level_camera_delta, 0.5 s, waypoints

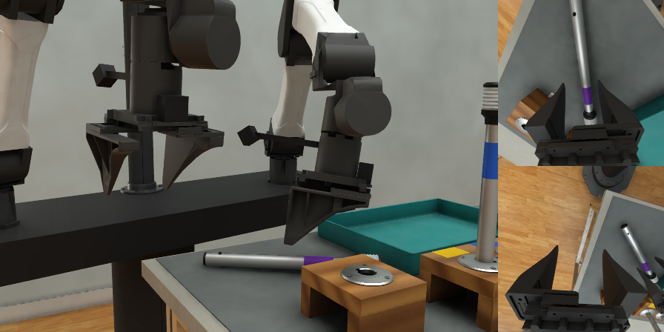R -137 121 607, -6 100 2, 80 3 60, 75. L 61 206 672, -16 98 -15, 22 18 96, 55. Camera 260, 0 16 99, 100 0 0

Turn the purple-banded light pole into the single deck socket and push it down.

L500500496498499501481
